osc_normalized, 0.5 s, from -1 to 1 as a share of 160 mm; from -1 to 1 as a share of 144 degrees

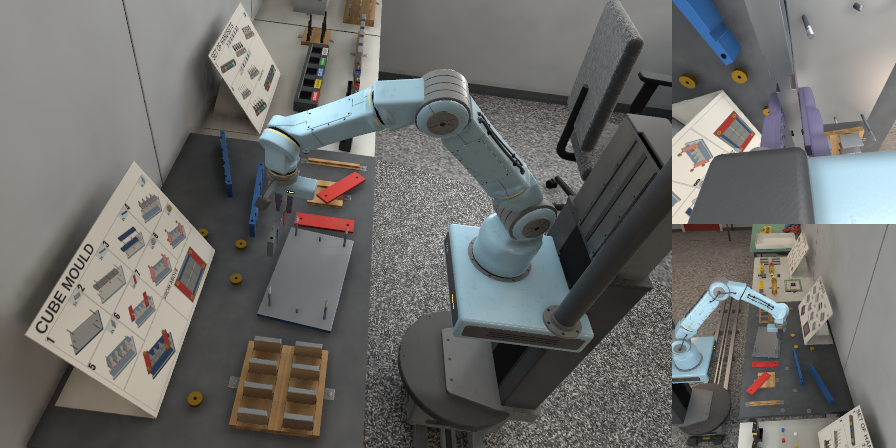R 634 47 142, 1 0 -100, -100 9 -1, 14. Base. Camera 511 857 928, -1 -70 -71, -99 -8 10

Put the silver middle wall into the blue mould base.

[-0.415, 0.468, -0.205, 0.000, -0.001, -0.012, 0.99, 0.000, 0.000, 0.000]
